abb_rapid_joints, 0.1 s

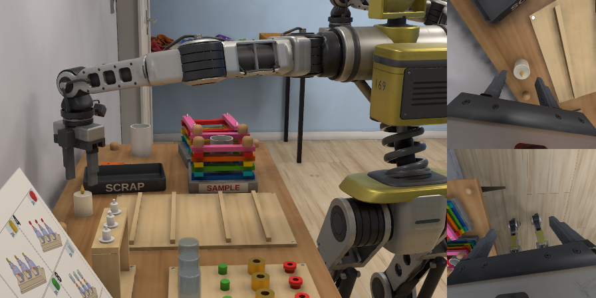R joints 104 20 -85 97 -76 98 -101, 402 -31 243, 0 0 -100, 0 -100 0, 110. L joints 85 122 -99 71 97 -78 -101, 70 719 80, 0 0 -100, -76 -65 0, 60. Torso joints 371. Base. Camera -1221 733 509, 93 -24 -28, -25 -97 1
T_ROB_R: MoveAbsJ [103.6,20.1,-84.6,97.2,-76.0,98.2,-101.2], vmax, fine, tool0;
T_ROB_R: g_MoveTo 110.0;
T_ROB_L: MoveAbsJ [84.5,121.9,-99.2,71.3,97.4,-77.8,-101.0], vmax, fine, tool0;
T_ROB_L: g_MoveTo 59.8;
Set_torso [371.1];
Set_base [0.0,0.0,0.0];

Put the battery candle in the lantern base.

T_ROB_L: MoveAbsJ [85.6,121.1,-102.8,70.8,97.5,-75.5,-101.3], vmax, fine, tool0;
